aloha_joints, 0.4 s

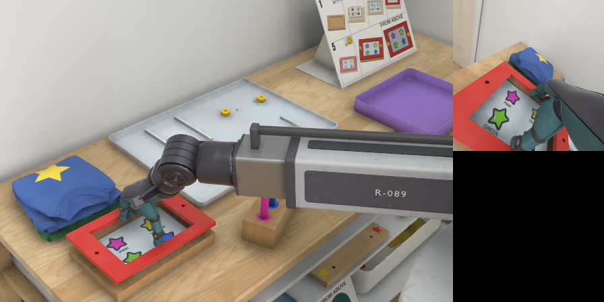R joints -32 83 63 -20 -55 40, 606 307 61, -6 3 -100, 100 -1 -6, 88, tips 14 1 124, 22 104 119, 4 105 123, -13 105 120, -28 101 98. Torso joints 590. Base. Camera -114 811 842, 58 -59 -56, -70 -72 3
[-0.558, 1.456, 0.063, -0.341, -0.962, 0.700, 0.95, 0.014, 0.001, 0.124, 0.022, 0.104, 0.119, 0.004, 0.105, 0.123, -0.013, 0.105, 0.120, -0.028, 0.101, 0.098, 0.590, 0.000, 0.000, 0.000]

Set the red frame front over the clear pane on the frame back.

[-0.558, 1.448, 0.063, -0.343, -0.955, 0.704, 1.00, 0.017, -0.023, 0.117, 0.022, 0.104, 0.119, 0.002, 0.123, 0.117, -0.013, 0.113, 0.117, -0.028, 0.101, 0.098, 0.590, 0.000, 0.000, 0.000]
